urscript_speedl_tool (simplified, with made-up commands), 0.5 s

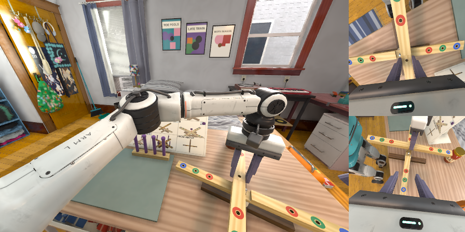R 408 261 156, -51 82 27, 47 0 89, 59. L 222 351 267, 0 100 -1, -88 0 48, 35. Base. Camera 476, 0 43 90, 100 0 0

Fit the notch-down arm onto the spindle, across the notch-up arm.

right: speedl(in_tool([0.000, 0.000, 0.000, 0.00, 0.00, 0.00]), a=5)
right: rq_move(137)
left: speedl(in_tool([0.020, -0.051, 0.033, 0.00, 0.00, 0.00]), a=5)
left: rq_move(208)
set_base([0.000, 0.000, 0.000])
